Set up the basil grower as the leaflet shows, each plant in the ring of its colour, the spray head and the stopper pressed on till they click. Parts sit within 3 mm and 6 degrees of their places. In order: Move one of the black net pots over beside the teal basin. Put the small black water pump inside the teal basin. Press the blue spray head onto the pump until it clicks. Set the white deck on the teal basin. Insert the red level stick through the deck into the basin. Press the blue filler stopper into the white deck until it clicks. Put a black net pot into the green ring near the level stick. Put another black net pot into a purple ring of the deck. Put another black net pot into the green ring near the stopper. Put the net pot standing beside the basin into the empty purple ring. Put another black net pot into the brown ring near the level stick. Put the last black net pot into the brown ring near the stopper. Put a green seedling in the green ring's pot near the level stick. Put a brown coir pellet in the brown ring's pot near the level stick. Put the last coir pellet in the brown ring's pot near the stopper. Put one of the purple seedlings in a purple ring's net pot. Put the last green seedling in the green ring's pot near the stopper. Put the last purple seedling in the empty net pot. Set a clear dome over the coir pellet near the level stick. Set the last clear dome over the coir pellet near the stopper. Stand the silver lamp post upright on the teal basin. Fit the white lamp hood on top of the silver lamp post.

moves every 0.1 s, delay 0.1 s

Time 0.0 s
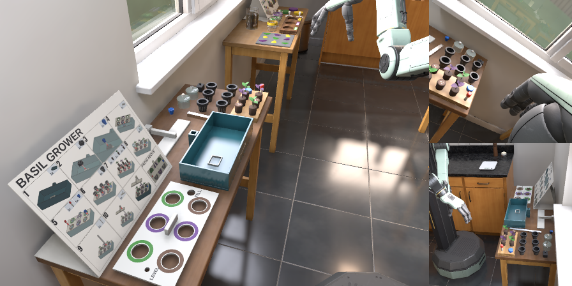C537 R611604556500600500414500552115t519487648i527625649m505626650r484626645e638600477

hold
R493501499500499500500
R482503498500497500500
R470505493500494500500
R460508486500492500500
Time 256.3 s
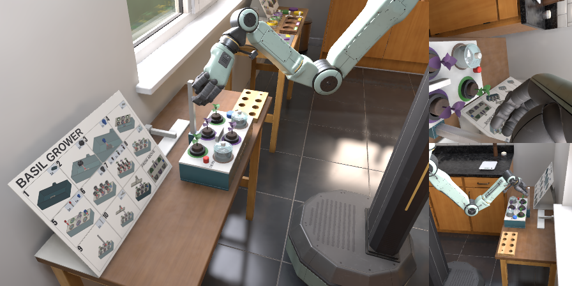C537 R488625479434574513496514401029t519532648i531579649m508581649r486548579e594624506

R505496499
hold
hold
Ri500501500
R500497500t500501500i500500501m500499500
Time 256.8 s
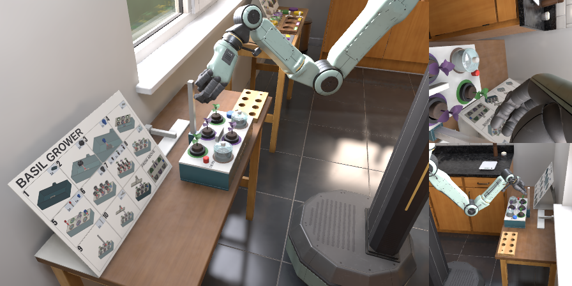C537 R491623479434574513496514401029t519532648i531579649m508581649r486548580e595624505

R500487500t501502500i499500500
R500476500499501500500t501508498i499497499m500497499r500500498
R500462500497502499500t501500500i500499500m501500500r501500500
R498455502496503498500t500505499i500496499m500497499r500500499
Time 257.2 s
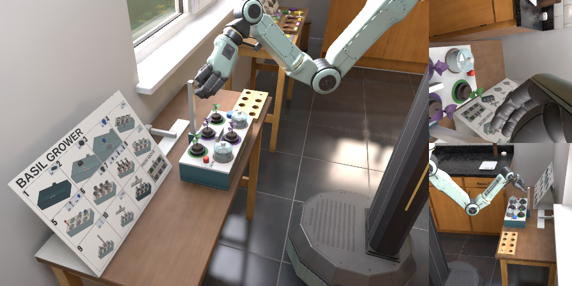C537 R491617479434574513495513401025t520535648i530579649m508580649r486548579e592623505

R487462510496504498500t501510498i500494499m500495499r500500497
R475477519495504498500t499497501i500501500m500500501r500500501
R466498525495504498500
R462516529495504499500t499491502
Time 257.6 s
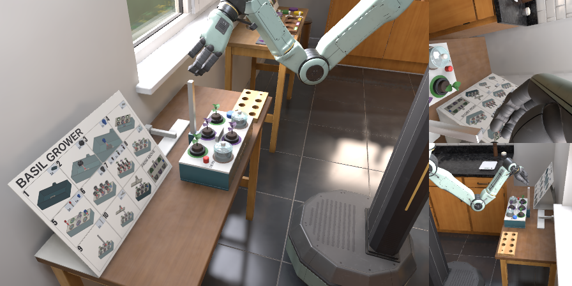C537 R485602483437577511490506401014t520542647i530574649m508576649r486548577e580614508

R461524530495504499500
R461524529495504499500
R462525529496504500500
R463528528496504500500
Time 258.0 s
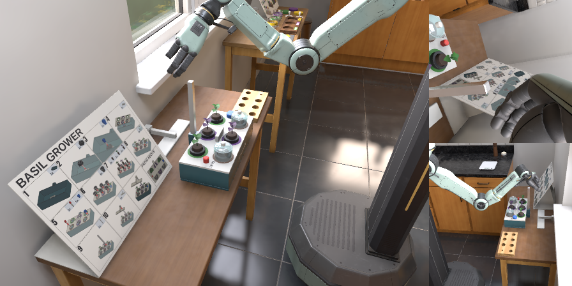C537 R470609494440580509485500401026t519533649i531579649m508579650r487548580e575609515

R468536521495504500500
R475543512495504500500
R485550502496504500500
R493553494496504500500
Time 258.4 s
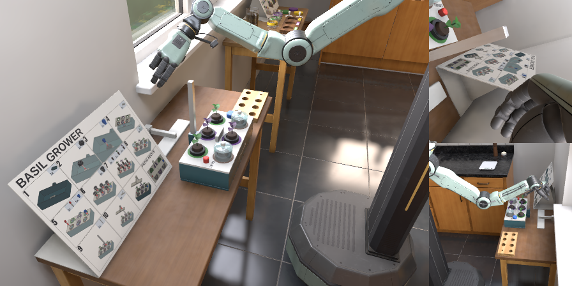C537 R454626505443582506478492403027t519533649i531579649m508579650r487548580e571604520

R496554490496504499500
R496554490496504499500
R496550492496504500500
R497543493496503500500
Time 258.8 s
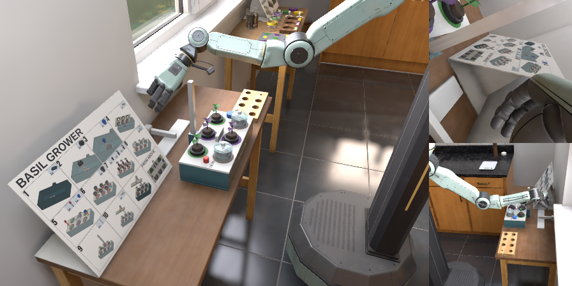C537 R451650502445583504472486405027t519533649i531579649m508579650r487548580e572605518

R498531494498502500500
R500521496499501500500
R501511498
hold
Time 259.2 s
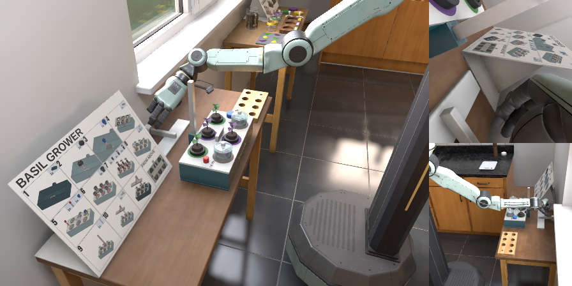C537 R450664500446584503469483407027t519533649i531579649m508579650r487548580e570603518

hold
hold
R500507500
R500515500500501500500
R500518500
